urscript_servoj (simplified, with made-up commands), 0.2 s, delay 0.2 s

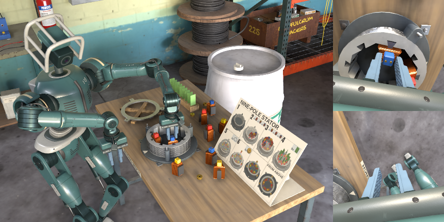R joints 123 31 -125 105 -66 68 -88, 442 -140 133, 0 0 -100, -52 -86 -1, 30. L joints 97 28 -101 75 99 -87 5, 544 160 105, -4 3 -100, -66 -75 0, 27. Torso joints 380. Base. Camera 1310 -1026 1130, -47 71 -53, 85 53 -5
right: servoj([2.1437, 0.5486, -2.1873, 1.8357, -1.1531, 1.1887, -1.5418])
right: rq_move(186)
left: servoj([1.7016, 0.4853, -1.7620, 1.3126, 1.7248, -1.5259, 0.0899])
left: rq_move(193)
set_torso([0.380])
set_base([0.000, 0.000, 0.0000])

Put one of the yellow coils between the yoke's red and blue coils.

right: servoj([2.1423, 0.5483, -2.1877, 1.8352, -1.1540, 1.1877, -1.5419])
left: servoj([1.7856, 0.5141, -1.7507, 1.3471, 1.7702, -1.5404, 0.0943])
set_base([0.000, 0.000, -0.0001])
